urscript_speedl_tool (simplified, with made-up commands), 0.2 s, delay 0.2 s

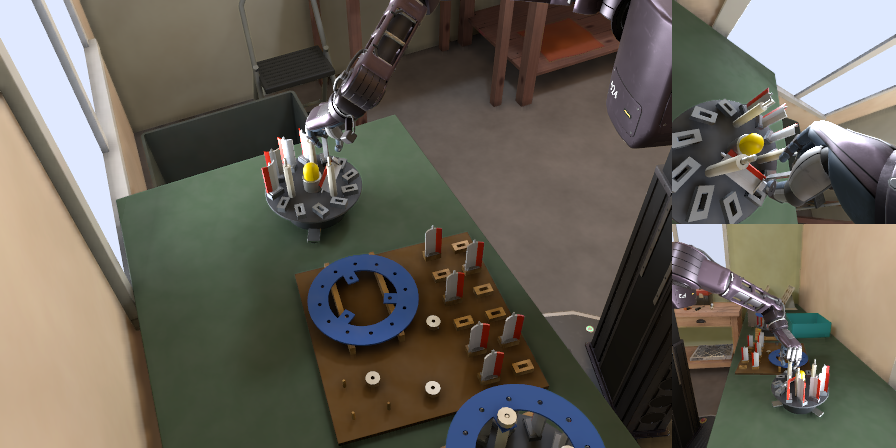R -88 832 991, 9 98 20, -93 0 38, 16, tips 13 19 105, 13 60 105, 5 37 63, -8 34 56, -18 32 50. Base. Camera 1853, -6 73 68, 100 9 0

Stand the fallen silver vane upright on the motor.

speedl(in_tool([0.008, 0.001, 0.029, -0.02, -0.06, 0.00]), a=5)
rq_move(203)
set_thumb([0.000, 0.000, 0.000])
set_index([0.000, 0.000, 0.000])
set_middle([0.000, 0.000, 0.000])
set_ring([0.000, 0.000, 0.000])
set_little([0.000, 0.000, 0.000])
set_base([0.000, 0.000, 0.00])
